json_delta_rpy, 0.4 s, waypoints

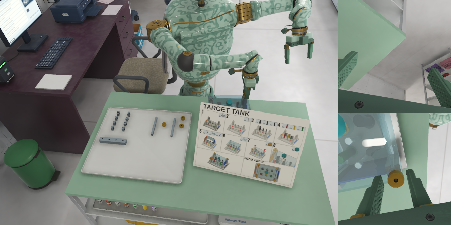R 457 97 114, 1 0 -100, -95 31 -1, 36. L 428 378 232, 38 0 -92, 0 100 0, 110. Base. Camera 1312 -477 1056, -67 13 -73, 28 96 -8

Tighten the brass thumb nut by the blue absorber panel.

{"right": {"position": {"x": -0.4, "y": 0.1, "z": -0.1}, "rotation": {"roll": -0.2, "pitch": -0.1, "yaw": 51.5}}, "left": {"position": {"x": 0.0, "y": -0.2, "z": 0.0}}}
